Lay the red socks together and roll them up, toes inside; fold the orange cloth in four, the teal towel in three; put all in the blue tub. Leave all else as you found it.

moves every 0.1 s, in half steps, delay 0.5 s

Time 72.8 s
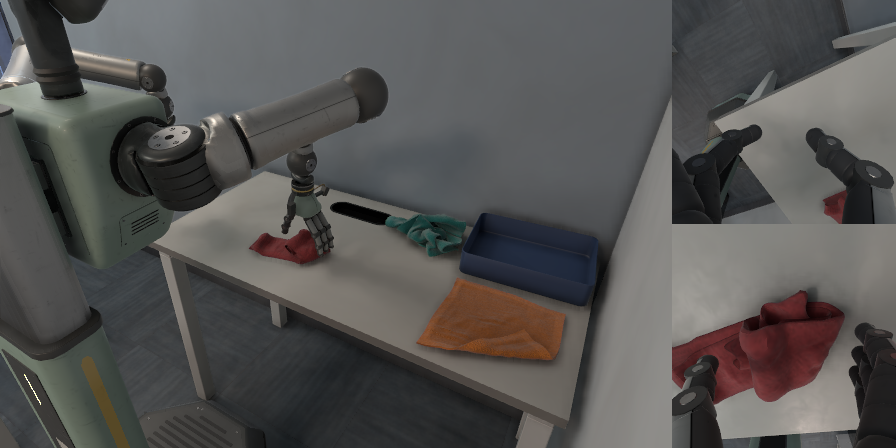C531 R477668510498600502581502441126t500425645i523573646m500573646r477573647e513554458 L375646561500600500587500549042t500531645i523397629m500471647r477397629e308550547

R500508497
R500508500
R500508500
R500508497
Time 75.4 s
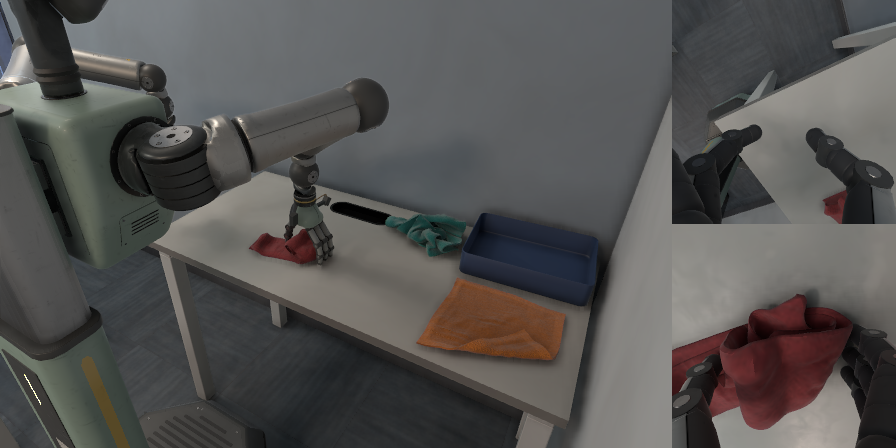C531 R479675509498600502581503441113t500432646i523563647m500563647r477563647e514559457 L375646561500600500587500549042t500531645i523397629m500471647r477397629e308550547

R505498494t500505500i500495500m500495500r500496500
R505498494i500496500m500496500r500496500
R507498495t500505500i500495500m500495500r500496500
R505498494i500496500m500496500r500496500
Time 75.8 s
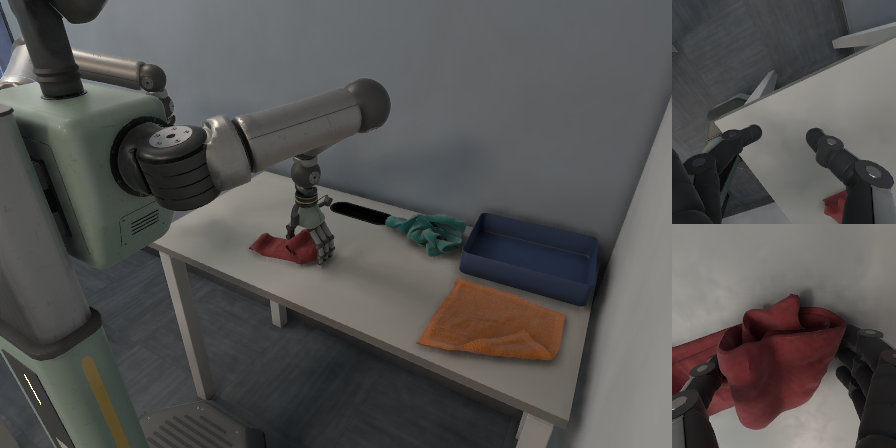C531 R480675508497600502580503441102t500437645i523558647m500558647r477558647e515559456 L375646561500600500587500549042t500531645i523397629m500471647r477397629e308550547

R505496494502500501500t500504500r500496500
R504480495508498509500t500504500
R504462495513498516500t500506500i500497500m500497500r500496500e526484446
R506466492511500515500t500508500i500494500m500494500r500494500
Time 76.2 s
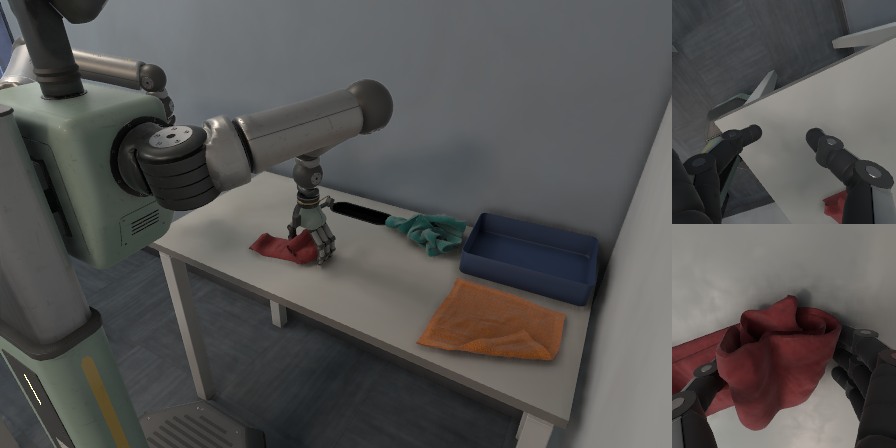C531 R481675508497600503580504440093t500442645i523552647m500552647r477554647e516559455 L375646561500600500587500549042t500531645i523397629m500471647r477397629e308550547

R509478489507500511500t500510500i500491500m500491500r500491500
R509490492503500505500t500510500i500489500m500489500r500489500
R509496492t500509500i500488500m500489500r500488500
R510502490502500501500t500507500i500495500m500495500r500490500
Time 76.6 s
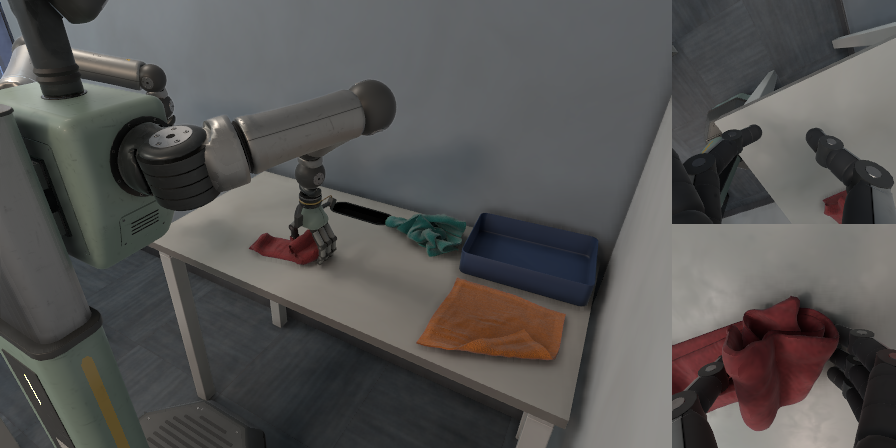C531 R482672507493600506580509441087t500445645i523550647m500550647r477550647e519557448 L375646561500600500587500549042t500531645i523397629m500471647r477397629e308550547

R510506490t500507500i500495500m500495500r500495500e506516489
R506516492498500499500t500504500i500496500m500496500r500497500e503524500
R502522494497500495500t500505500e498524512
R500524497495500493500t500505500
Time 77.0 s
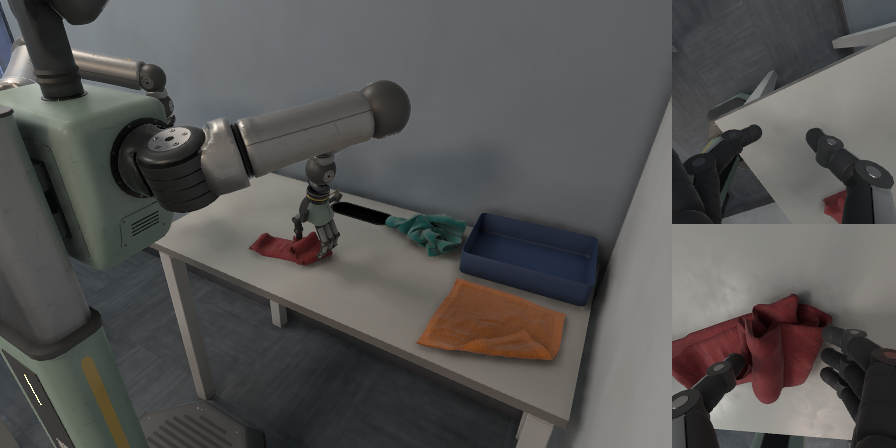C531 R483668506487599511579517442067t500455645i523540647m500540647r477540647e522556442 L375646561500600500587500549042t500531645i523397629m500471647r477397629e308550547

R499520502497500495500t500501500
R498516499t500506499i500496499m500496499r500495499
R500506497498500499500t500512498i500493499m500493499r500492499
R501504496t500516497i500491499m500491499r500490499
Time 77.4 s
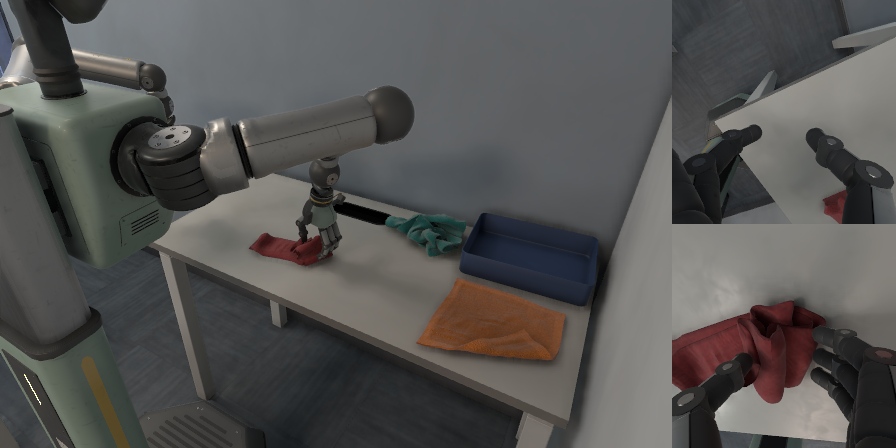C531 R485671504487599510580517442055t500461645i523534647m500534647r477533647e523560441 L375646560500600500587500549042t500531645i523397629m500471647r477397629e308551547

R501504496t500513498r500493499
Rt500507499m500495499r500495499
Rt500503500i500496500m500497500r500497500
Rt500500501
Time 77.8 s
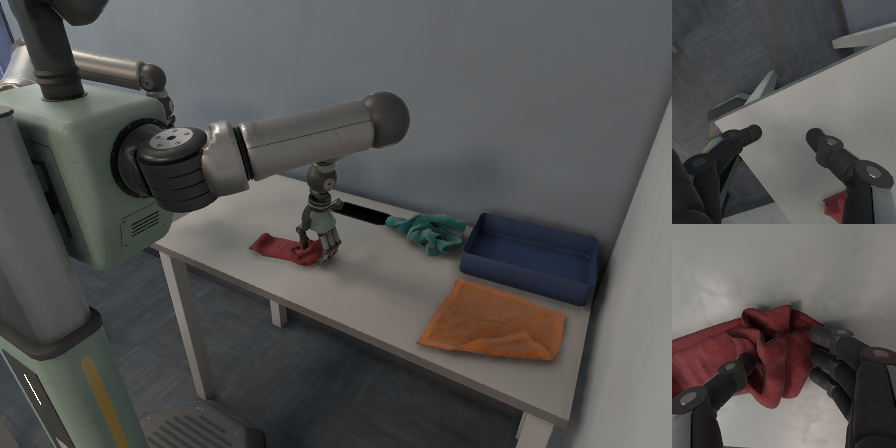C531 R485674505490599508580513442046t500466644i523530646m500530646r477529646e522561443 L375646561500600500587500549042t500531645i523397629m500471647r477397629e308551547

Rt500499501m500499501r500500501
Rt500499501
Rt500503500i500497500m500498500r500499500
R498504499t500510498i500494499m500494499r500495499
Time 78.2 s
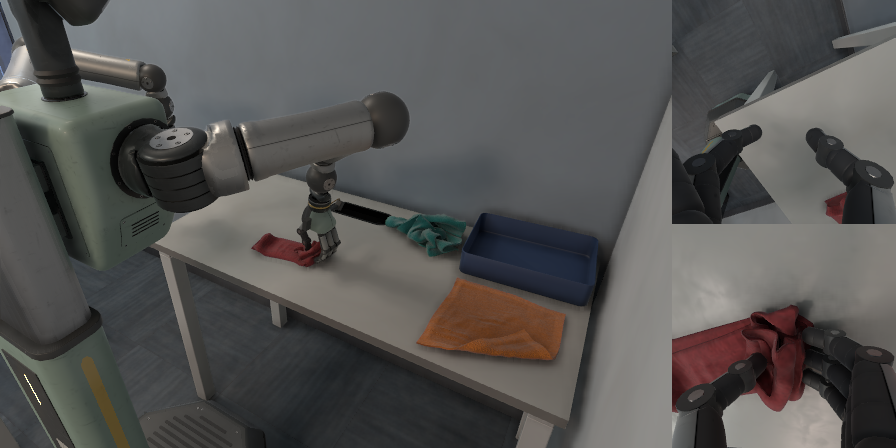C531 R485674505490599508580513442032t500474644i523524646m500523646r477522646e522561444 L375646561500600500587500549042t500531645i523397629m500471647r477397629e308551547

R497504500t500517495i500490498m500491498r500491498
R496504499t500517495i500490498m500491498r500491498
R496504499t500515495i500490498m500491498r500492498
R494504501t500512496i500491498m500491498r500493498
R494504501t500511496m500491498r500493498
R494504501502500501500t500511496i500493498
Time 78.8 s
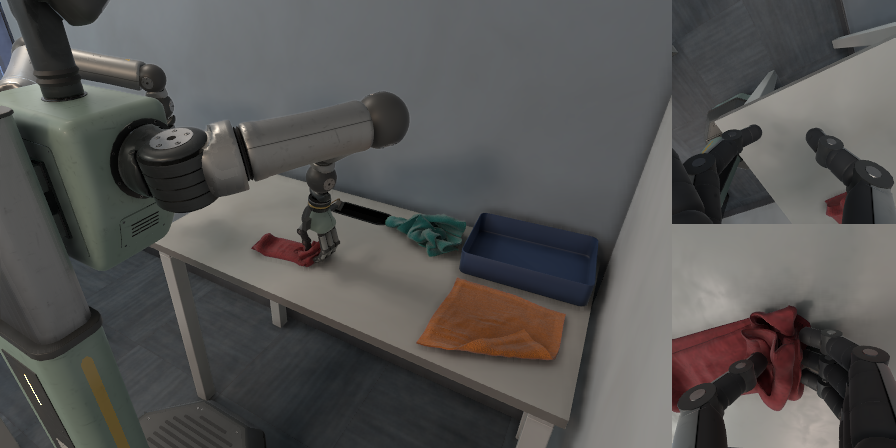C531 R485674505490599508580513442021t500480642i523519645m500519645r477517645e522561444 L375646561500600500587500549042t500531645i523397629m500471647r477397629e308551547

R493504502i500493498
R492504501t500511496
R492504501m500491497
R493504502i500493498
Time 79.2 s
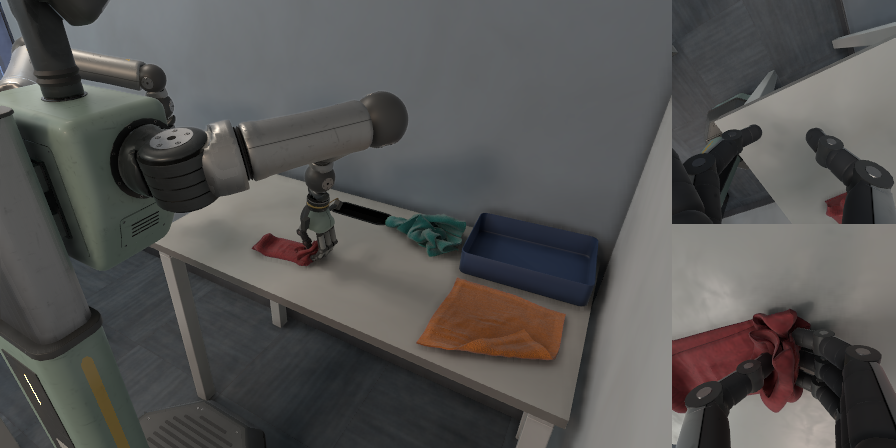C531 R484675506490599508580513442016t500484642i523516645m500517645r477514645e521562445 L375646561500600500587500549042t500531645i523397629m500471647r477397629e308551547

R494504501
R496504499r500494498
R496504499
Rm500491498
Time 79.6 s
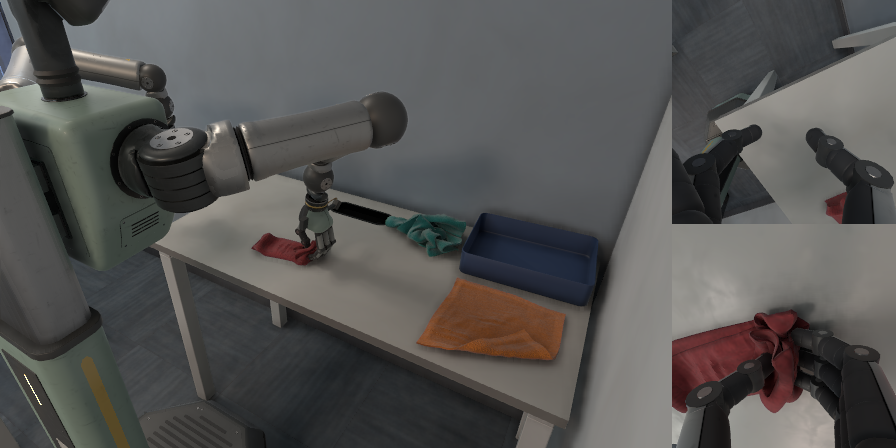C531 R483675507490599509580514442015t500484642i523515645m500517645r477513645e521562445 L375646561500600500587500549042t500531645i523397629m500471647r477397629e308551547

hold
R498504499t500512496
Ri500493498
hold
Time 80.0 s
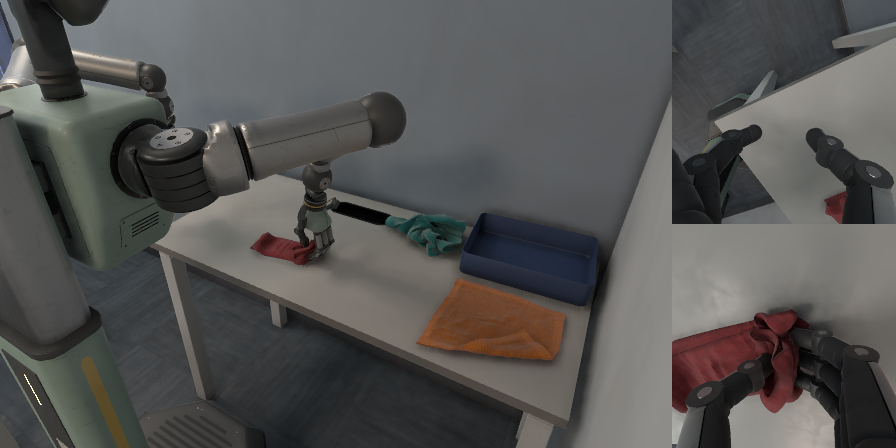C531 R482675507490599509580514442015t500484642i523515645m500517645r477513645e521562446 L375646561500600500587500549042t500531645i523397629m500471647r477397629e308551547

Ri500492498
Rm500490497r500494499
R496502499497500497500
R492492501489500488500r500493498
R485482503479500475500t500513495
R475468508470498460500
R467460512468494453500i500493498
R461460520471486456500m500490497r500493498e370462627
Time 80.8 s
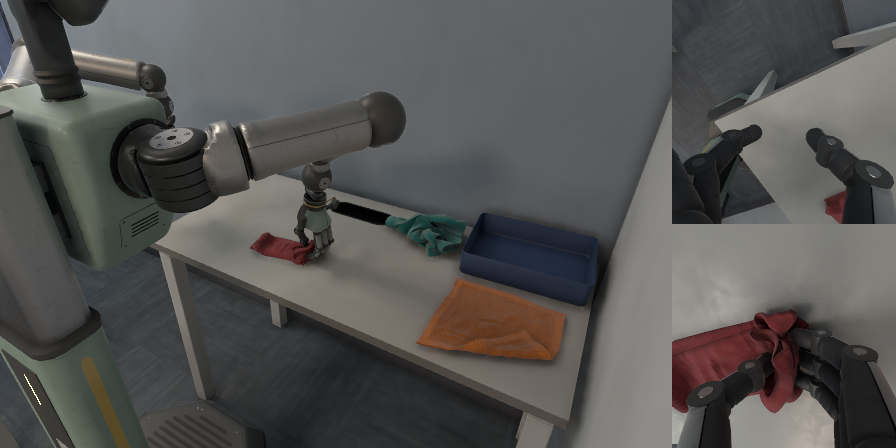C531 R482674507490599508580513442015t500484642i523514645m500517646r477513645e520562447 L375646561500600500587500549042t500531645i523397629m500471647r477397629e308551547

R458468523475482461500i500493498e355460611
R455480523478478464500e339472598
R454496522481476466500t500512495m500489496r500493497e346500578
R454510519486478470500
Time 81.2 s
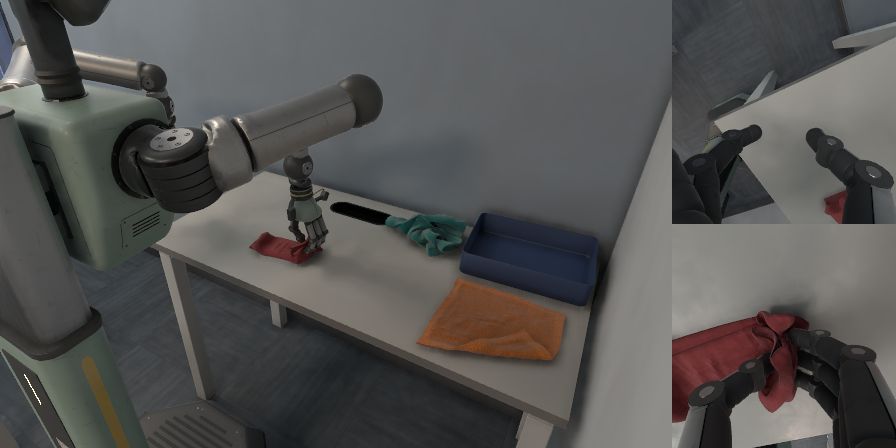C531 R477668509520597487581476446013t500485642i523513645m500516646r477512645e505556469 L375646561500600500587500549042t500531645i523397629m500471647r477397629e308551547

R455522514489482478500
R466528511495490488500t500512495i500493497
R478526505498498499500t500511496i500495498m500490497r500494498
R487512503505500509500t500503499i500502499m500497498r500501499
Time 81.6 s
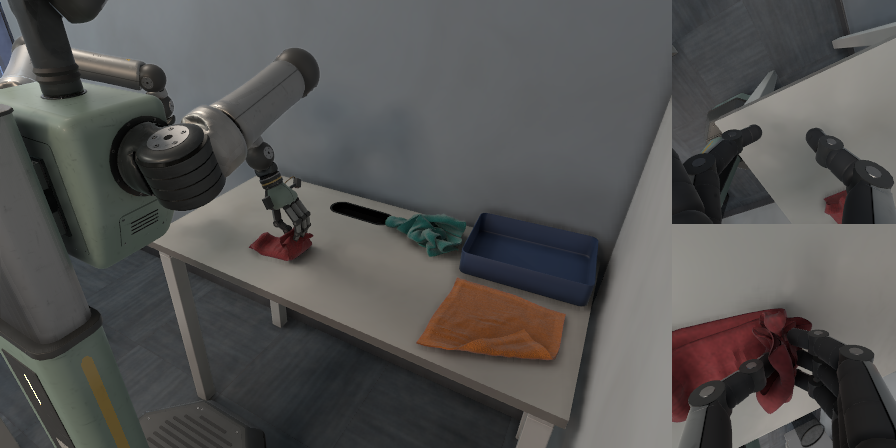C531 R468665514547586479578448464013t500486642i523512645m500516646r477512646e473550488 L375646561500600500587500549042t500531645i523397629m500471647r477397629e308550547

R492500501507500516500t500491502i500511501m500506500r500511501
R492494501508500519500t500486503i500515501m500510500r500515501
R490494502508500519500t500485502i500514501m500510500r500514501
R490494502508500519500t500488501i500508500m500508500
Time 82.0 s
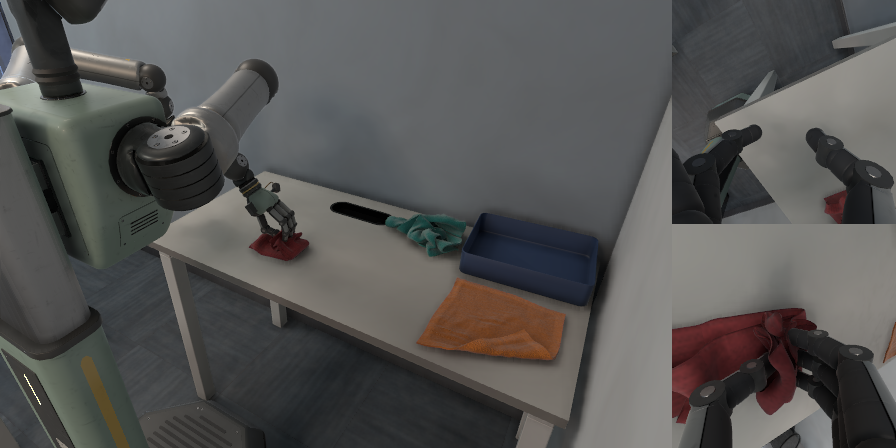C531 R461670517554582479576442471013t500486642i523511645m500516647r477511646e457558494 L375646561500600500587500549042t500531645i523397629m500471647r477397629e308550547

R492496501508500519500t500495500i500503500m500503500r500503500
R493496502509500520500t500499500
R494494501510500519500t500502500i500499500m500499500r500498500
R494494501509500518500t500507498i500497499m500496499r500496499
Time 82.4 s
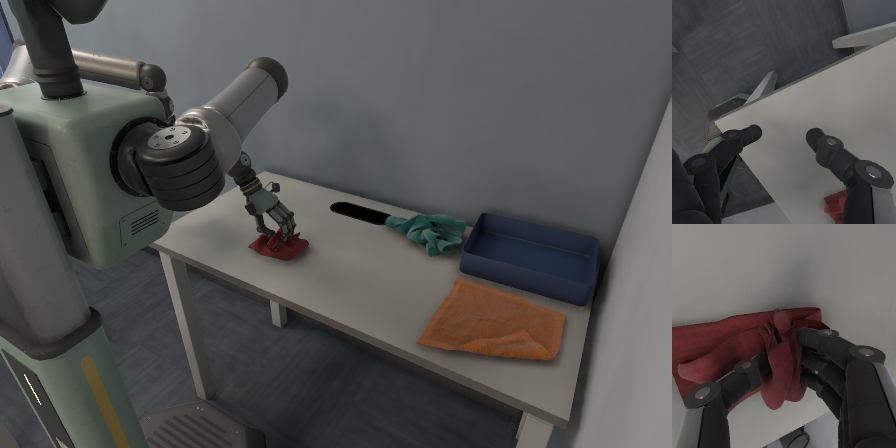C531 R459669517544588483583453468032t500475644i523525646m500525647r477525647e466554491 L375646561500600500587500549042t500531645i523397629m500471647r477397629e308550547

R494488501508500519500t500512497i500494499m500493499r500493499
R494470501510500529500t500512497i500494499
R507454495513500534500t500507499i500496500
R541454479513504529500t500502501
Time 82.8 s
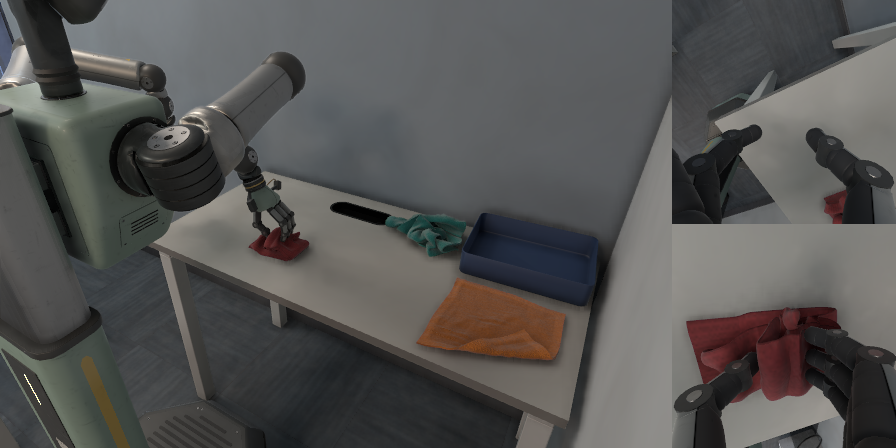C531 R457669518530595489588468466040t500470645i523528646m500528647r477528647e476552487 L375646561500600500587500549042t500531645i523397629m500471647r477397629e308550547

R572464466509508520500t500499501
R590476460504510511500t500491503i500504501m500504501r500504501
R588486459500510503500t500490502i500505501m500505501r500506501e554488433
R570492465500508500500i500505501e536490450
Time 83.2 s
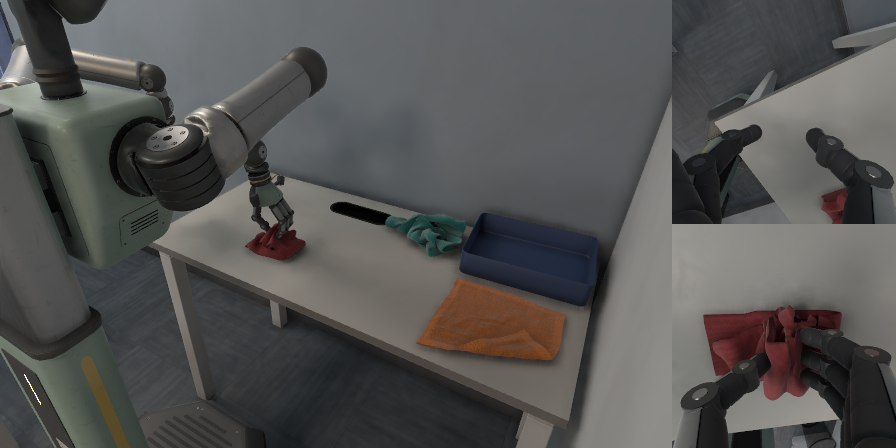C531 R456663519511599496593488464023t500481642i523522645m500522646r477522646e491547478 L375646561500600500587500549042t500531645i523397629m500471647r477397629e308550547

R547494477
R523498488500502500500t500498500
hold
hold
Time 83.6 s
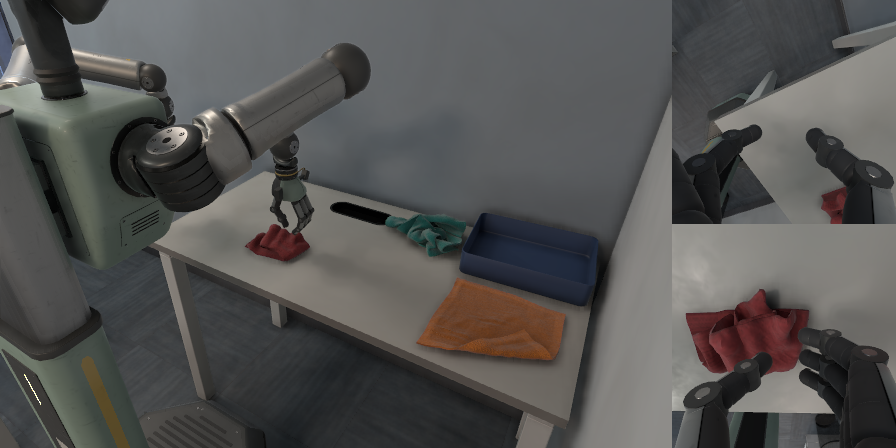C531 R473658511502600500591498458031t500476645i523524646m500524646r477524646e508544461 L375646561500600500587500549042t500531645i523397629m500471647r477397629e308550547

hold
R479504506498502499500
R456510516498504496500
R431518524498506496500
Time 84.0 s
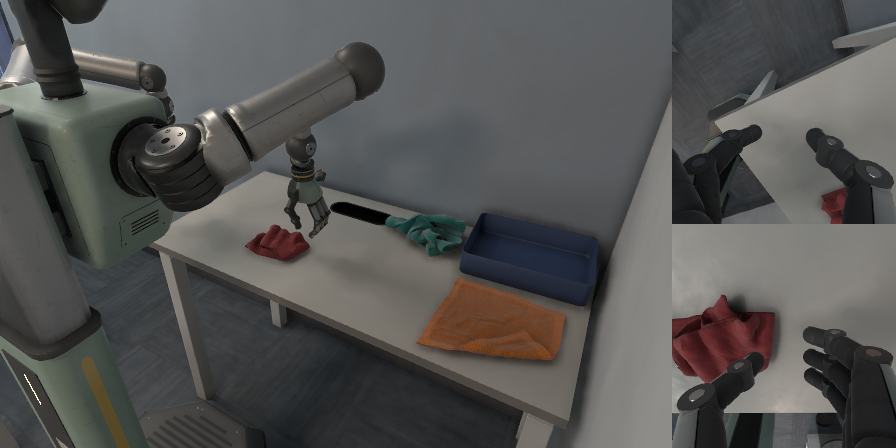C531 R480657509502600500590498456037t500472645i523527647m500526647r477527647e511543456 L375646561500600500587500549042t500531645i523397629m500471647r477397629e308550547

R414524533498508496500
R415526531498508496500
R426526527498506496500
R450528516
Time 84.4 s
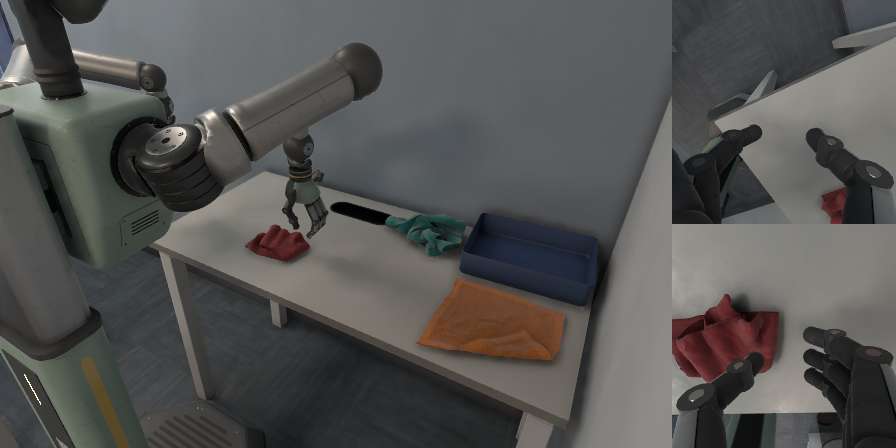C531 R474659511503600499589496454037t500472645i523527647m500526647r477527647e509544460 L375646561500600500587500549042t500531645i523397629m500471647r477397629e308550547

R474530507501502498500
R492532501
R498530499500500500500
R500520497
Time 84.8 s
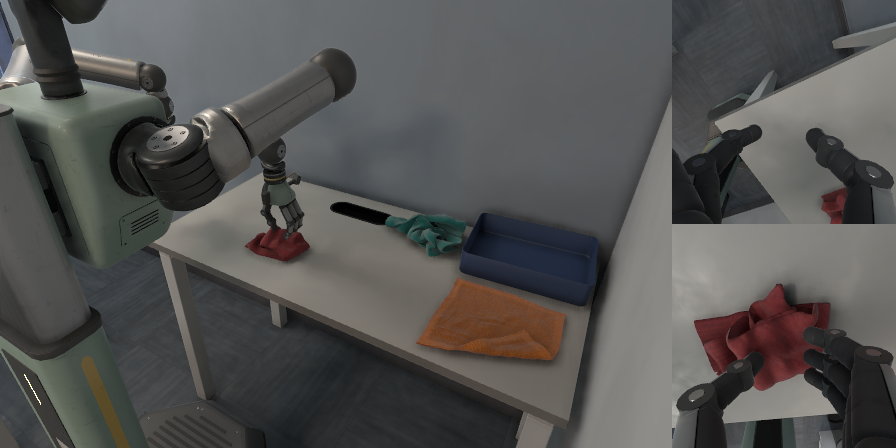C531 R456665517506600496586493450037t500472645i523527647m500526647r477527647e496550475 L375646561500600500587500549042t500531645i523397629m500471647r477397629e308550547

hold
hold
hold
R503500497t500501500i500498500m500498500r500498500
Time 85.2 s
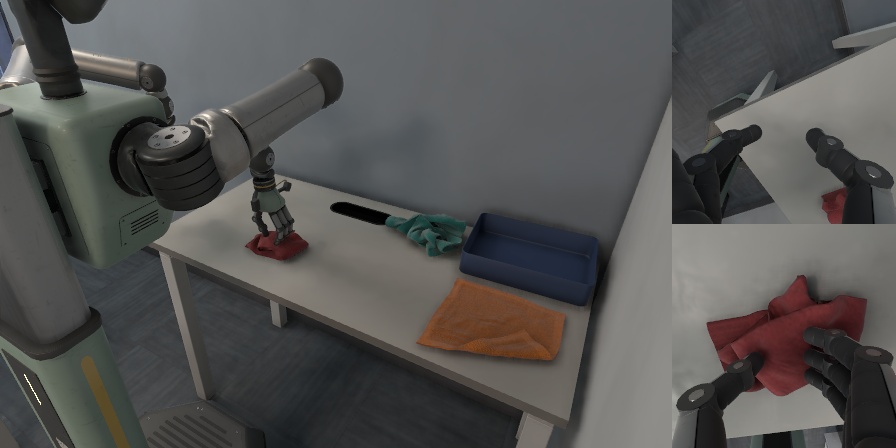C531 R454672518507600496586492449037t500472645i523527647m500526647r477527647e493555479 L375646561500600500587500549042t500531645i523397629m500471647r477397629e308550547

Rt500504500i500495500m500495500r500495500
R504500495i500495500r500495500
R504500495t500504500i500495500m500495500r500495500
R504500495498500499500t500504500i500495500m500495500r500495500
R504500495t500504500i500495500m500495500r500495500
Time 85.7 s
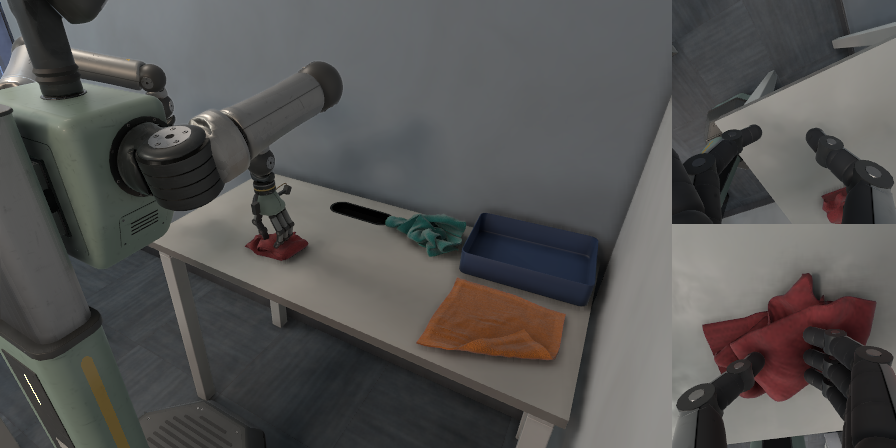C531 R454672518507600497586493449036t500472645i523526647m500526647r477527647e493555479 L375646561500600500587500549042t500531645i523397629m500471647r477397629e308550547

R504500495t500504500i500495500m500495500r500494500
R507500495501500498500t500505500i500495500m500495500r500494500
Ri500495500m500494500r500494500
R504500495498500499500t500505500i500495500m500494500r500494500e495496503
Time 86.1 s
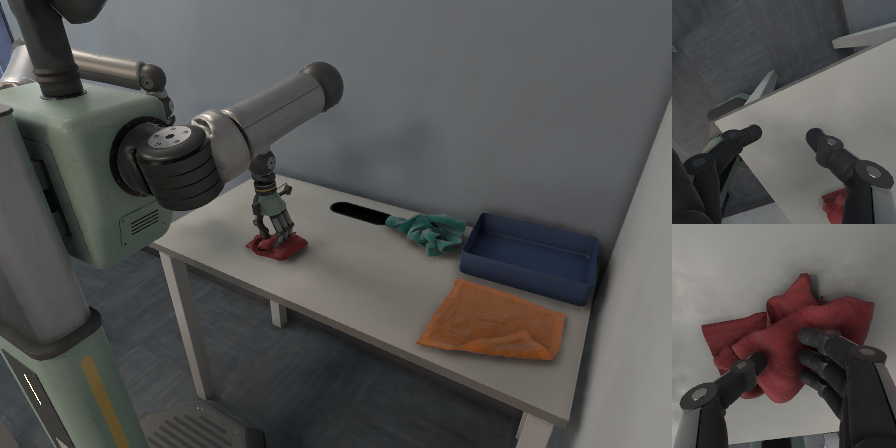C531 R455672518507600496586492449028t500476645i523521647m500521647r477521647e493555479 L375646561500600500587500549042t500531645i523397629m500471647r477397629e308550547

Rt500505500i500494500m500493500r500494500e495496503
R503500497t500506500i500494500m500493499r500493499
Rt500501500i500494500m500492499r500493499
R503498497t500500499i500494499m500492498r500493499
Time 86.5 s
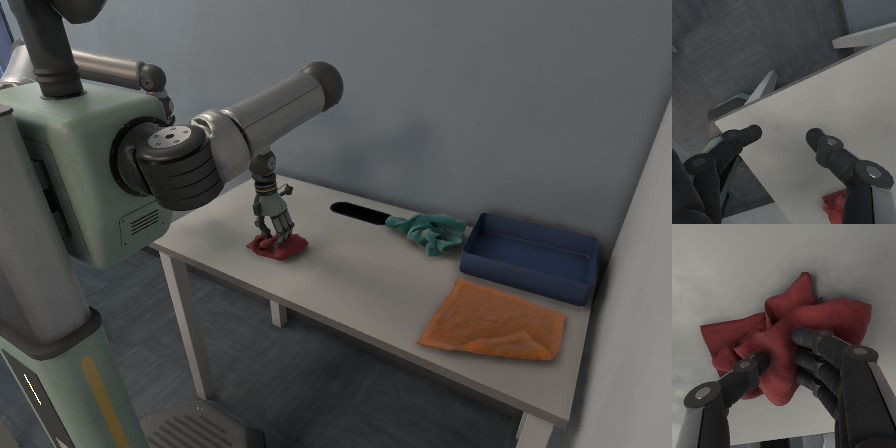C531 R456672517508600496586492449021t500478645i523515647m500517647r477516647e493555478 L375646561500600500587500549042t500531645i523397629m500471647r477397629e308550547

R508488494502500501500i500493499m500492499r500494499
R513474490505500504500i500493499m500492499r500493499
R521462487506500508500m500493499r500494499
R523458485505500509500i500498500m500495499r500497500
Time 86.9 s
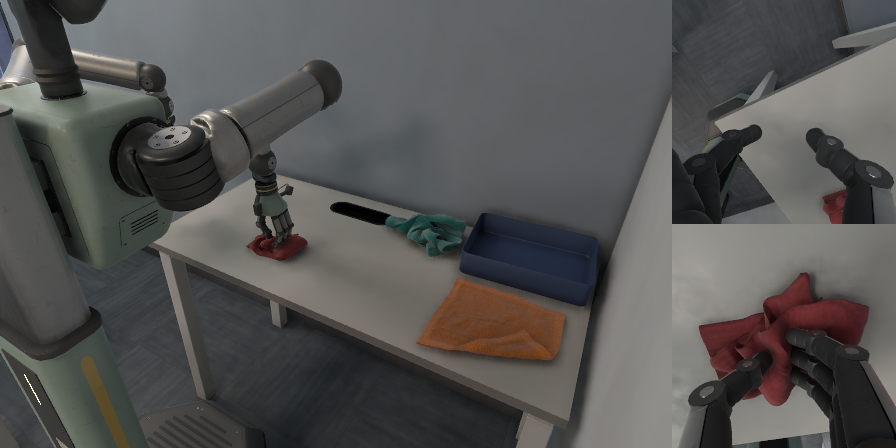C531 R456672517508600495586491450014t500479646i523509647m500511648r477509647e492554479 L375646561500600500587500549042t500531645i523397629m500471647r477397629e308550547

R521460487504500508500t500509497i500497498m500495497r500497498
R516468490503500505500t500517494i500494497m500492496r500494497
R508482494t500522491i500491495m500489494r500492495
Rm500489495
